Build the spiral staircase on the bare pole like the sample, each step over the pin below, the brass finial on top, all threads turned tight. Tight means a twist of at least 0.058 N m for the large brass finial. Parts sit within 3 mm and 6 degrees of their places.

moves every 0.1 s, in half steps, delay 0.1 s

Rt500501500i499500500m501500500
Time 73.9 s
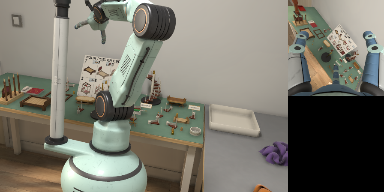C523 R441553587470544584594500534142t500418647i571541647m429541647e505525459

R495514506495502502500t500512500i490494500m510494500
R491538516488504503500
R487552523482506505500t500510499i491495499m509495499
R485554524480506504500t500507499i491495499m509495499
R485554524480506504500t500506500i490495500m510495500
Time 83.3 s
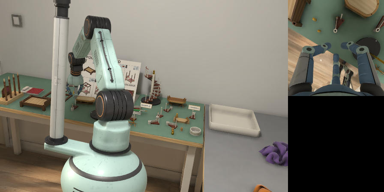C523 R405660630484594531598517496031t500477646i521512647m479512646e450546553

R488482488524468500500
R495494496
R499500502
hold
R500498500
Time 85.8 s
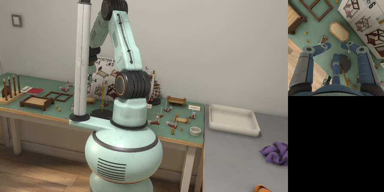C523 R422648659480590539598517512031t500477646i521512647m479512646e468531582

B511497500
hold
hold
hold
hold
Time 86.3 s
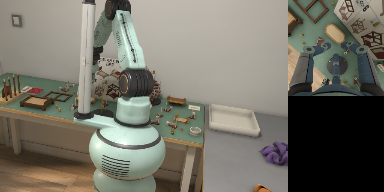C523 R423648661480590539598517512031t500477646i521512647m479512646e469531584

hold
hold
hold
R482516487497470483500
R466534474494442469500
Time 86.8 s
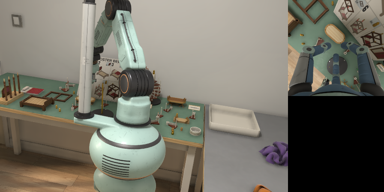C523 R422649660481591536597512521031t500477646i521512647m479512646e468532585

R459542470493432466500
R457540469490428469500
R459538470488428473500
R458540468486426474500
R459542468485424476500
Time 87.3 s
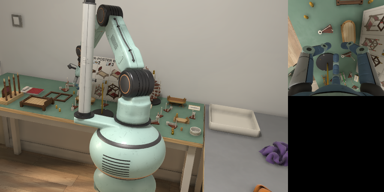C523 R411660651491598517563492577031t500477646i521512647m479512646e457542589

R458542468485424480500
R459540470483424484500
R462538472482430485500
R477524483488458492500
R492508494496484498500
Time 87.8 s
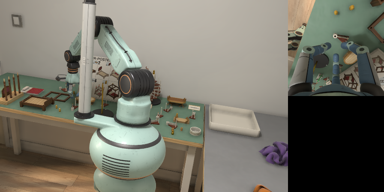C523 R401670643500600500506500600031t500477646i521512647m479512646e447555592

R501500498
hold
R500504500
R500524500499502502500
R500546500
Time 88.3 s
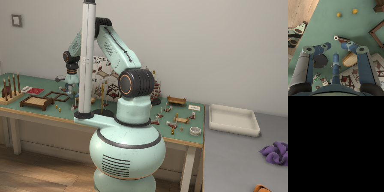C523 R401672643500600500505500600031t500477646i521512647m479512646e446556592

R500558500501500503500
R498556499
R500550500
R500542500
R500534500
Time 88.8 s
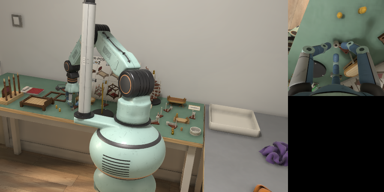C523 R401687643499600500505500600031t500477646i521512647m479512646e444565595

R500526500
R500514500
hold
hold
Rt500505500i495498500m503498500
hold
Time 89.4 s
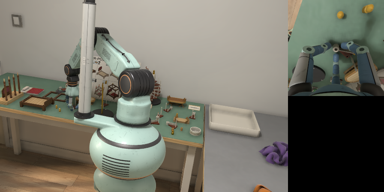C523 R401690643499600501505500600030t500478646i520511647m480512646e443568596

Rt500505500i495497500m504498500
Rt500505500i495497500m504498500
Rt500505500i495497500m504498500
Rt500505500i495497500m504498500
Rt500505500i495497500m504498500
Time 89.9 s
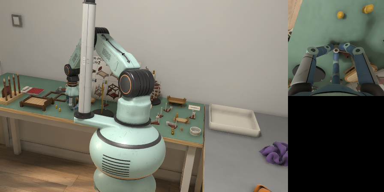C523 R401690643499600501505500600015t500486647i513508647m485509647e443568596

Rt500502499i497498498m502498499
Rt500506496i491495494m508495495
Rt500511494i485491490m514491491
R500492500t500512493i484491490m516491490
R500478500i485492491
